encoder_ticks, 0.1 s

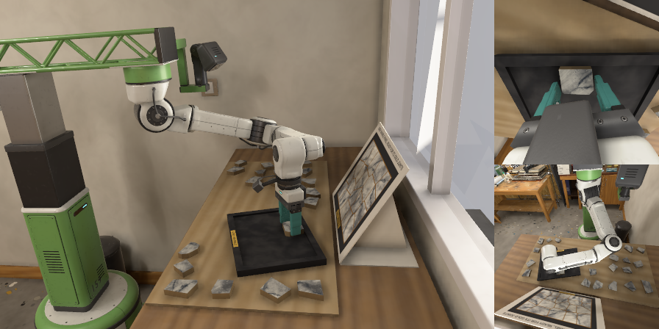R joints -31 71 86 99 -72 -98 -92, 756 -161 45, -1 1 -100, 43 -90 -1, 67. Torso joints 435. Base. Camera 809 -1149 605, -16 92 -35, 99 14 -7
1695,2858,3021,3176,1227,937,1003,67,435,0,0,2048

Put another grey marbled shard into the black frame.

1697,2868,3012,3181,1215,929,997,75,436,0,0,2048
